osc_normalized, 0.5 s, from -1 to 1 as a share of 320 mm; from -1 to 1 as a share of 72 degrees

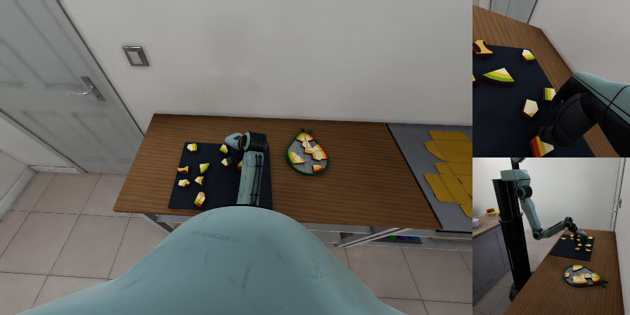R 585 50 910, 1 -1 -100, 83 55 0, 28, tips 19 23 148, 20 89 150, 8 52 89, -13 49 79. Base. Camera 100 5 1632, 55 4 -83, 7 -100 0

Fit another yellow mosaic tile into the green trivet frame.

[-0.038, 0.109, -0.029, -0.003, 0.000, 0.123, 0.51, 0.000, 0.000, 0.000, 0.000, 0.000, 0.000, 0.000, 0.000, 0.000, 0.000, 0.000, 0.000, 0.000, 0.000, 0.000]
